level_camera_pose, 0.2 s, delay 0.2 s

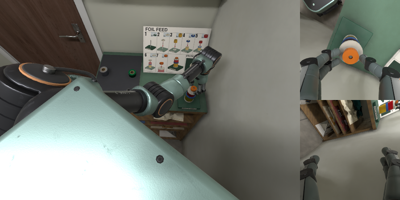R 215 795 -93, 21 52 83, 38 -82 43, 126, tips 0 -75 146, 12 74 147, -12 74 147. L 251 673 446, 0 100 1, -35 0 94, 39, tips 0 28 146, 12 -27 147, -12 -28 147. Base. Head 39 61. Camera 822, 0 88 48, 100 0 0
R554699227521552583538418543126t500500500i500500500m500500500 L563668361500600501465500594039t500500500i500500500m500500500 B500500500 E500500

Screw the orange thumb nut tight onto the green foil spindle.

R554699227521552583537418543126 L563668361500600500404500526039t500501500
